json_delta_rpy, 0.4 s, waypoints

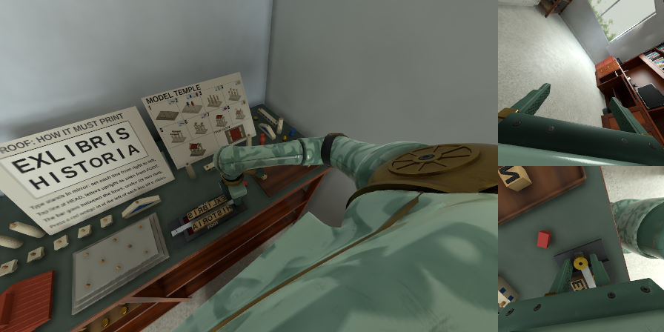R 382 -190 833, -1 -1 -100, -97 25 1, 34. L -33 376 626, -91 34 -25, 10 75 65, 110. Base. Head -38 51. Camera 121 -47 1382, 49 -39 -78, -62 -79 0

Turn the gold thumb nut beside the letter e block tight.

{"right": {"position": {"x": 0.3, "y": 0.5, "z": 0.4}, "rotation": {"roll": 0.1, "pitch": 0.0, "yaw": 2.9}, "grip": 0.00}, "left": {"position": {"x": 0.1, "y": 0.0, "z": 0.1}}, "base": {"forward": -0.1, "left": -0.2, "turn_left": 0.0}}
